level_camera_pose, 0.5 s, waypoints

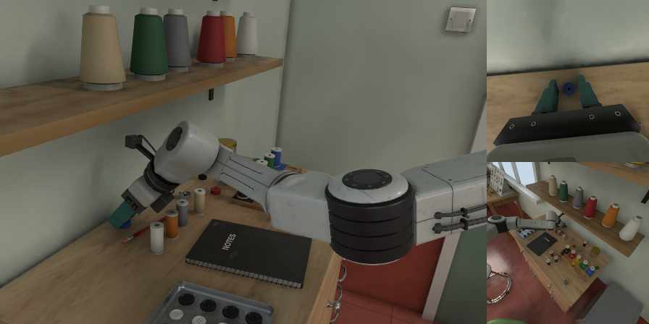R -213 408 708, -61 77 20, 31 0 95, 39. Base. Camera 1281, 3 36 93, 100 -7 0
R447602427439577520531500595039 B500500500

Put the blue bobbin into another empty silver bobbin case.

R447602427439576521531499595020
